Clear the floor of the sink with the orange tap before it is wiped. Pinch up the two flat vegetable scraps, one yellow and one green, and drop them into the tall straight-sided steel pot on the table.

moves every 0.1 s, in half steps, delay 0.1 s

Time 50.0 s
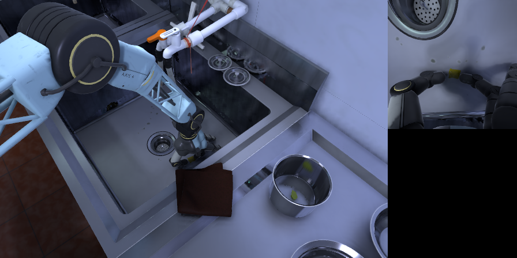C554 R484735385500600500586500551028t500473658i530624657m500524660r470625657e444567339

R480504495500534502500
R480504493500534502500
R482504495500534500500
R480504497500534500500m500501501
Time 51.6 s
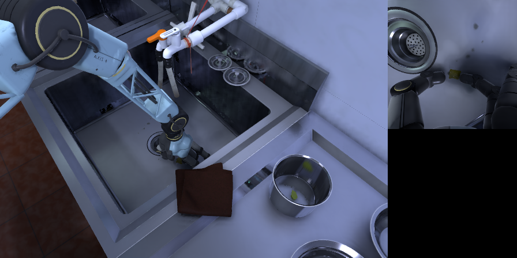C554 R472735385500600501596500471028t500473658i530624657m500525660r470625657e431564347

hold
R496504500500506500500
R490504503500516502500
R483504507500526502500
R479504511500532500500
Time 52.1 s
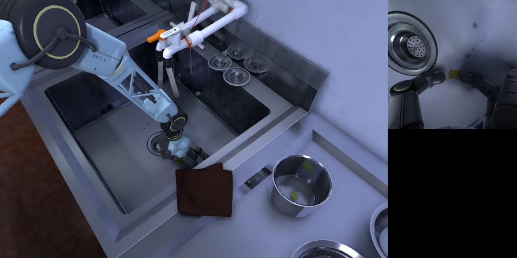C554 R471735385500600501593501464029t500473658i530624657m500525660r470625657e430565348

R477504512500534500500m500499501
R475504514500534500500t500501500
R477504516500536500500
R479504519500536500500m500500501
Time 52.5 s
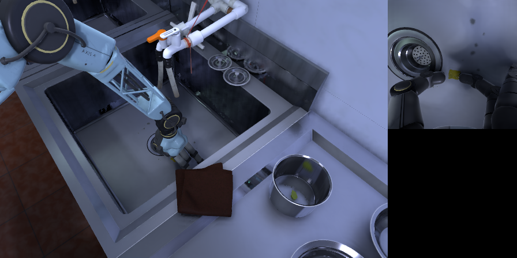C554 R466735388500600501582500442027t500473658i530624657m500524660r470625657e424565351

R481504519500534502500
R483504517500530502500t500499500
R487504513500524500500m500501501
hold
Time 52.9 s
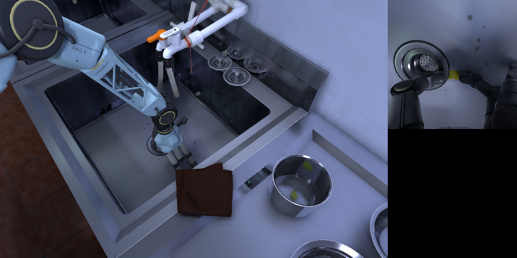C554 R463736392500600500566500425027t500474658i530624657m500524660r470625657e417567354

hold
hold
R498504504496506498500
R493504508492510493500
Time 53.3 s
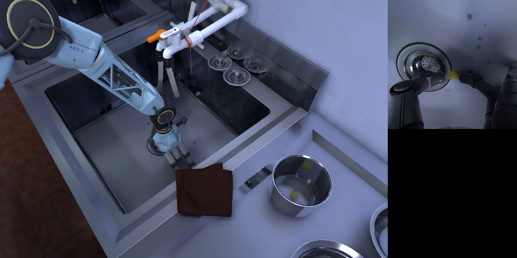C554 R462736392500600500563500423028t500473658i530624657m500524660r470625657e416567355

R491506513489510491500
R491506511487510491500t500500501m500501502
R493504512490506493500
R493504512494502496500
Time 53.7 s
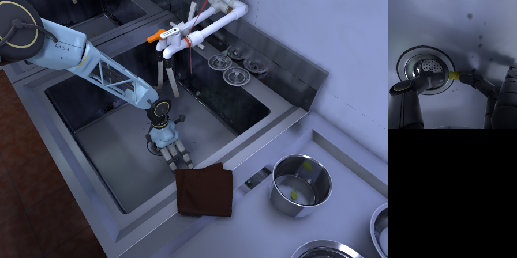C554 R461736394506599492557490418028t500473658i530624657m500525660r470625657e404573359

hold
hold
hold
Rt500502500m500498500
Rt500505500m500494500
